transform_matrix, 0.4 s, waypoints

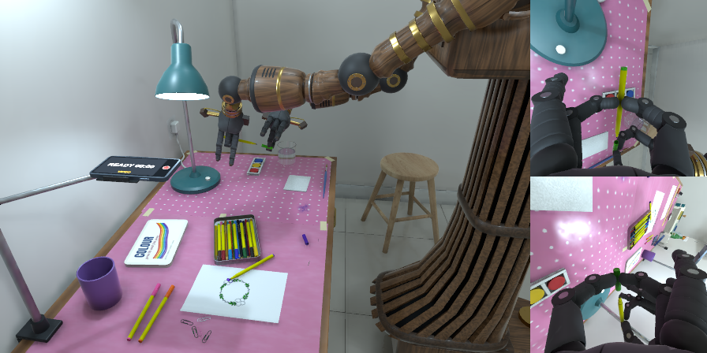R 601 -16 120, 19 81 -55, -19 58 79, 2, tips 0 -12 129, 23 81 144, 0 7 131, -23 81 144. L 723 -12 146, 21 -49 -85, -8 -87 49, 2, tips 0 13 130, 23 -78 145, 0 -7 130, -23 -88 141. Camera 386 1080 625, 18 -86 -48, -98 -19 -4
right matrix: -0.963 -0.194 0.188 0.601 0.042 0.580 0.814 -0.016 -0.267 0.791 -0.550 0.120; gripper: 0.002; thumb: 0.000 -0.012 0.129; index: 0.023 0.081 0.144; middle: 0.000 0.007 0.131; ring: -0.023 0.081 0.144
left matrix: 0.974 -0.076 0.212 0.723 0.039 -0.871 -0.490 -0.012 0.222 0.486 -0.846 0.146; gripper: 0.002; thumb: 0.000 0.013 0.130; index: 0.023 -0.078 0.145; middle: 0.000 -0.007 0.130; ring: -0.023 -0.088 0.141

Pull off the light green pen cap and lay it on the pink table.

right matrix: -0.964 -0.212 0.161 0.576 -0.009 0.631 0.776 -0.023 -0.266 0.746 -0.610 0.134; gripper: 0.000; thumb: 0.000 -0.003 0.123; index: 0.023 0.078 0.145; middle: 0.000 -0.007 0.121; ring: -0.023 0.079 0.145
left matrix: 0.974 -0.099 0.205 0.715 0.005 -0.892 -0.452 0.018 0.228 0.441 -0.868 0.139; gripper: 0.000; thumb: 0.000 0.004 0.124; middle: 0.000 0.006 0.122; ring: -0.023 -0.089 0.140
